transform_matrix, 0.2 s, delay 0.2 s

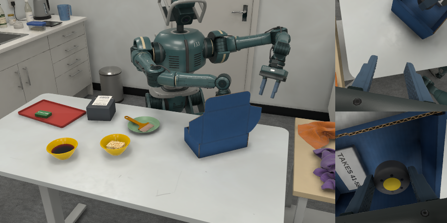R 566 40 72, 17 2 -98, -9 100 0, 54. L 513 261 183, 26 -37 -89, -82 -58 1, 45. Base. Camera 1720 -516 811, -86 22 -46, 26 97 -2
right matrix: -0.980 -0.092 0.174 0.566 -0.091 0.996 0.016 0.040 -0.174 0.000 -0.985 0.072; gripper: 0.054
left matrix: 0.517 -0.817 0.256 0.513 -0.726 -0.577 -0.374 0.261 0.453 0.007 -0.891 0.183; gripper: 0.045
base: 0.000 0.000 0.000

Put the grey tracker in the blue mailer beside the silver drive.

right matrix: -0.980 -0.092 0.176 0.568 -0.090 0.996 0.018 0.041 -0.176 0.001 -0.984 0.021; gripper: 0.064
left matrix: 0.517 -0.817 0.257 0.513 -0.726 -0.577 -0.374 0.261 0.453 0.007 -0.891 0.183
